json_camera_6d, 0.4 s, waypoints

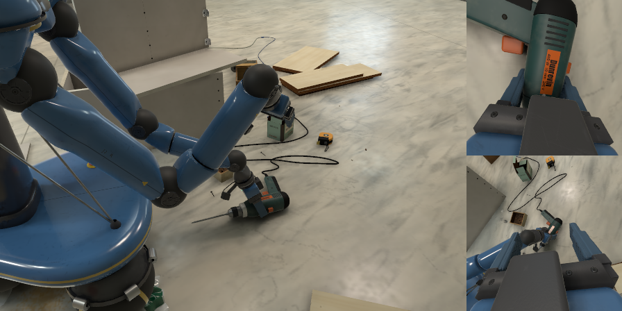R 107 -109 983, 22 20 95, 88 38 -28, 88. L 94 188 1322, 39 76 52, 30 43 -85, 62. Camera 921, -4 -83 -56
{"right": {"position": [0.107, -0.109, 0.983], "rotation": [0.417, -0.904, 0.098, 0.882, 0.376, -0.285], "gripper": 0.088}, "left": {"position": [0.094, 0.188, 1.322], "rotation": [0.869, -0.490, 0.064, 0.304, 0.428, -0.851], "gripper": 0.062}}

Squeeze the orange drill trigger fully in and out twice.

{"right": {"position": [0.107, -0.109, 0.983], "rotation": [0.417, -0.904, 0.098, 0.882, 0.376, -0.285], "gripper": 0.088}, "left": {"position": [0.093, 0.163, 1.313], "rotation": [0.905, -0.418, 0.076, 0.250, 0.378, -0.892], "gripper": 0.053}}
